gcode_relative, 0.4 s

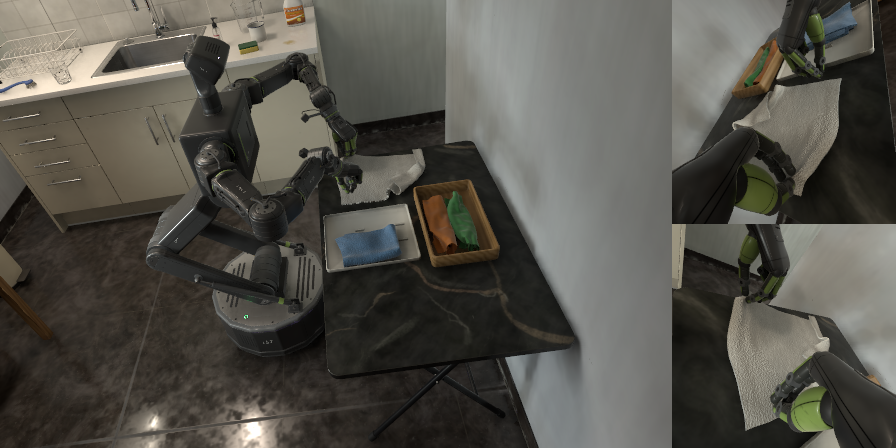R 423 -118 54, 1 0 -100, 67 74 1, 0, tips 15 42 124, 24 51 126, 6 51 125, -10 40 61, -21 40 55. L 415 96 55, 0 1 -100, -71 70 0, 0, tips 16 -41 122, 24 -56 125, 6 -57 125, -10 -43 56, -22 -42 51. Base. Camera 527 -1379 1029, -10 74 -66, 99 0 -15

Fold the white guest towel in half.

T1 G91 G1 X-5.9 Y7.8 Z-5.2 A0.0 B0.0 C0.0 S28.9
T1 M100 (thumb) -0.5 -19.4 1.2
T1 M100 (index) 0.1 17.6 0.8
T1 M100 (middle) 0.6 18.2 1.4
T1 M100 (ring) 0.2 0.2 2.5
T1 M100 (little) 0.6 -2.0 2.6
T2 G91 G1 X0.0 Y0.0 Z0.0 A0.0 B0.0 C0.0 S0.0
